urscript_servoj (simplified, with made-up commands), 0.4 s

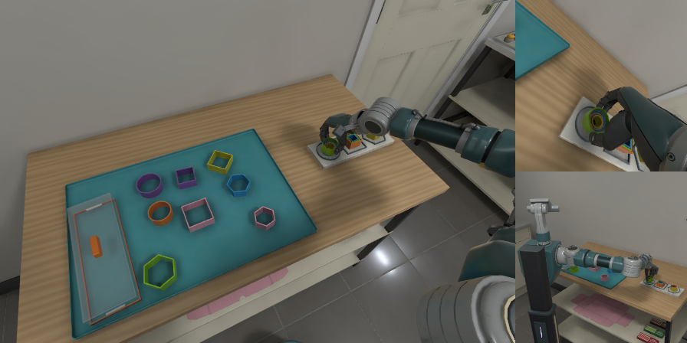R joints 98 103 -115 95 68 -39 29, 405 -595 873, 0 0 -100, 90 -43 0, 46, tips 15 15 124, 24 76 125, 7 76 125, -10 42 56, -22 41 51. Torso joints 681. Base. Camera 231 10 1493, 36 -47 -80, -77 -64 3
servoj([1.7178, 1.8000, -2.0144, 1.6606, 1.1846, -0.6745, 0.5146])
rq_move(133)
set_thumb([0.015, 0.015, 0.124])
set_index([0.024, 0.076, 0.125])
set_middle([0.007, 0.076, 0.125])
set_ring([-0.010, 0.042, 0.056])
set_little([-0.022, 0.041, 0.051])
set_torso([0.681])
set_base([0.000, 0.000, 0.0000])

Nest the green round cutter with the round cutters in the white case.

servoj([1.7062, 1.7893, -2.0354, 1.6494, 1.1757, -0.6430, 0.5306])
rq_move(172)
set_thumb([0.015, 0.028, 0.123])
set_index([0.023, 0.069, 0.125])
set_middle([0.007, 0.069, 0.124])
set_ring([-0.011, 0.042, 0.057])
set_little([-0.021, 0.041, 0.051])
set_base([0.000, 0.000, -0.0001])
